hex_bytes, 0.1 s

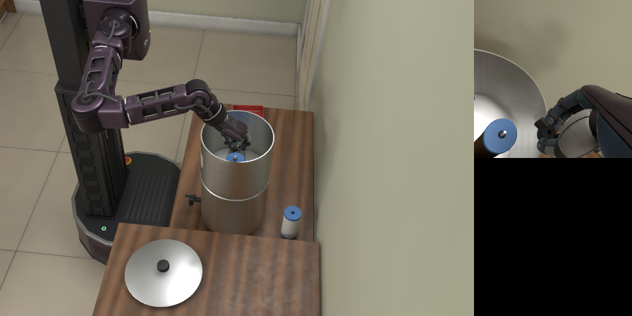R 39 1083 1038, 0 100 0, 99 0 -11, 14, tips 13 26 104, 20 53 105, 6 53 105, -8 36 47, -18 35 43. Base. Camera 1368, 3 74 68, 100 -4 0

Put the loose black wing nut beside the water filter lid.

6D27FD83D8057FA85DFF8800800800800800800800800800800800800800800800800800800
